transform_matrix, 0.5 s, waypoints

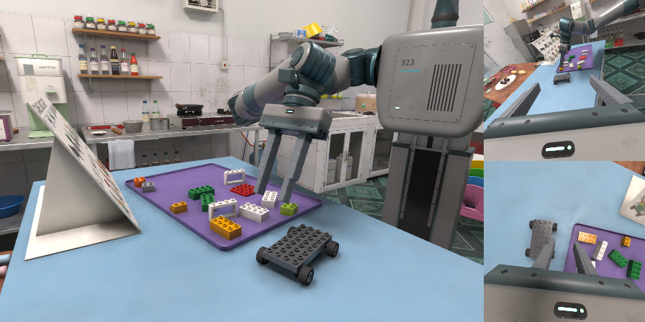R 698 -101 942, 43 1 -90, 2 -100 0, 47. L 562 304 1109, 25 -90 -35, -97 -20 -17, 128. Base. Camera 1102 204 1135, -70 -67 -26, -69 72 1
right matrix: 0.902 0.018 0.431 0.698 0.017 -1.000 0.006 -0.101 0.431 0.002 -0.902 0.942; gripper: 0.047
left matrix: -0.082 -0.966 0.246 0.562 -0.376 -0.199 -0.905 0.304 0.923 -0.167 -0.347 1.109; gripper: 0.128
base: 0.000 0.000 0.000

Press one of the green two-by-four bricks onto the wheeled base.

right matrix: 0.897 -0.106 0.429 0.663 -0.093 -0.994 -0.051 -0.312 0.432 0.006 -0.902 0.931; gripper: 0.044
left matrix: -0.083 -0.965 0.247 0.562 -0.378 -0.199 -0.904 0.304 0.922 -0.168 -0.348 1.109
base: 0.000 0.000 0.001
